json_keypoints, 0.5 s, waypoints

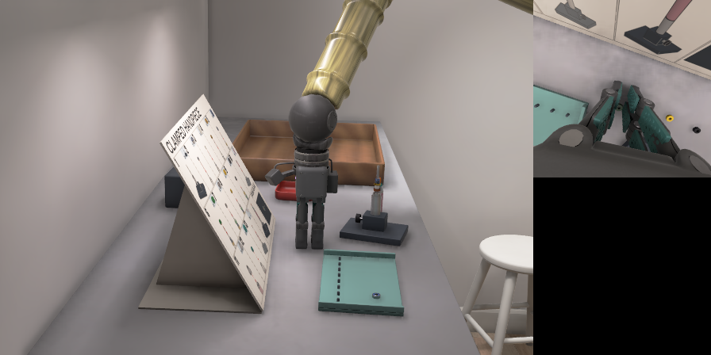R 732 -282 18, -1 0 -100, -24 -97 0, 13. Camera 1080 918 497, -21 -94 -28, -98 21 2
{"arm": {"points": [732.8, -281.3, 138.0, 736.0, -265.4, 18.0, 728.1, -297.6, 18.1]}}

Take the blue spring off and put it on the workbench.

{"arm": {"points": [732.2, -281.8, 153.9, 736.6, -261.1, 33.8, 726.4, -302.9, 33.9]}}
